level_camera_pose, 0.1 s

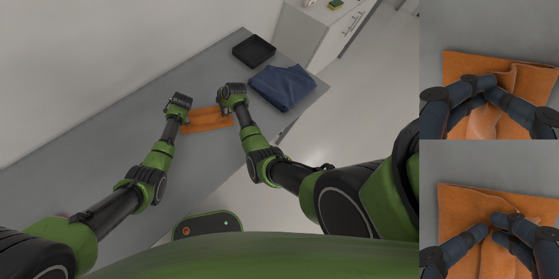R 73 857 585, 1 100 -3, 44 -3 -90, 2, tips 0 -10 145, 12 9 146, -12 10 147. L -125 848 524, 1 100 -4, -24 4 97, 0, tips 0 3 140, 12 -1 142, -12 -7 145. Base. Camera 883, 0 90 44, 100 0 0
R518714396501600497544497410002t500500500i500500500m500500500 L469712381501600496476504597000t500500500i500500500m500500500 B500500500

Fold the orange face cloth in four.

R518714396501600497544497410008t500496501i500504500m500503500 L469712380t500485491i500511494m500517492
